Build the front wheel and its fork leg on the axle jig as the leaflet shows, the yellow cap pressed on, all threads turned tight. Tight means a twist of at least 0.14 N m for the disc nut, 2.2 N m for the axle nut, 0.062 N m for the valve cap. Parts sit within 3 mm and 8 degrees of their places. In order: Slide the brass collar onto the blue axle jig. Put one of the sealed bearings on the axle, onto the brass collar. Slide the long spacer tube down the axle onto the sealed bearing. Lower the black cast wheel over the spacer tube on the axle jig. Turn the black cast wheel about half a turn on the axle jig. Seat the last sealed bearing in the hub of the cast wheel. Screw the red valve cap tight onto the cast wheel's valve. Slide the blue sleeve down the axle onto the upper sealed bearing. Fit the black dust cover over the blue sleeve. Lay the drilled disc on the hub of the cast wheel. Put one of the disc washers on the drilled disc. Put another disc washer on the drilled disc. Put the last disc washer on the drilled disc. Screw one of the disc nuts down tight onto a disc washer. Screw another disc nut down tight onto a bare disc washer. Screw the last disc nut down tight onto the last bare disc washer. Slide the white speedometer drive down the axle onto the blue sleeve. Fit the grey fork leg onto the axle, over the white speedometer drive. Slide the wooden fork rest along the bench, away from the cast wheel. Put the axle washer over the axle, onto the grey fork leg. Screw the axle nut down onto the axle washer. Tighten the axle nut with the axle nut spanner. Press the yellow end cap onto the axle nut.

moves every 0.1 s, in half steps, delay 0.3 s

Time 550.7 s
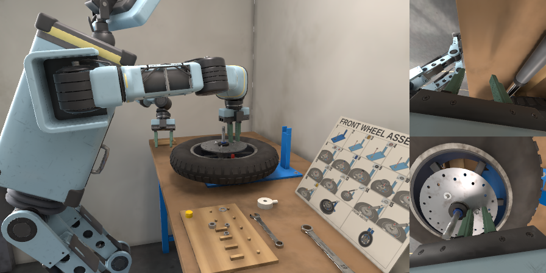C514 R526577532501600499585500552020e503511459 L450598586502591459600500507057e379518627

R500500500500392500500
R500498500500392500500
R500500500500392500500e500502500
R500500500500392500500
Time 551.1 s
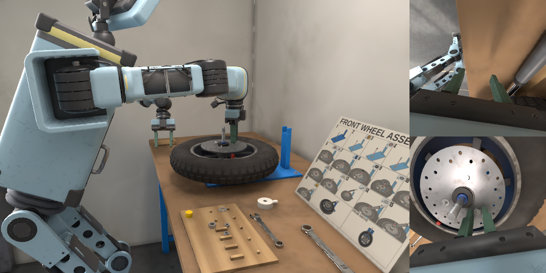C514 R526577532501600500520500598020e504512459 L450598586502591459600500507057e379518627

R500500500500392500500
R500502500500392500500
R500500500500392500500e500500500
R500500500500392500500
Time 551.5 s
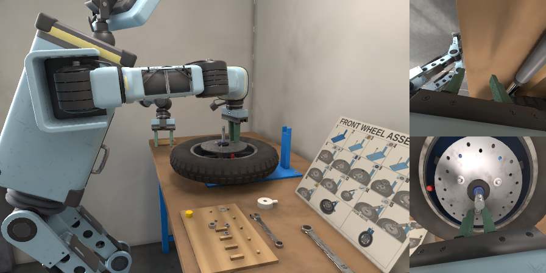C514 R526577532501600500441500581020e504513458 L450598586503591459600500507057e379518627

R500500500500392500500
R500500500500392500500e498502501
R500500500502392499500
R500500500502392499500
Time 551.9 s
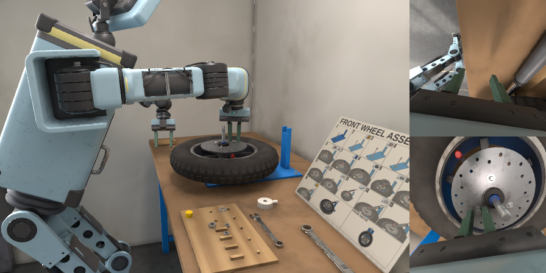C514 R526577532500600500401500512020e504514458 L450598586502591459600500507057e379519627

R500502500500392500500e498500505
R500500500500392500500
R500498500500392500500
R500500500500392500500
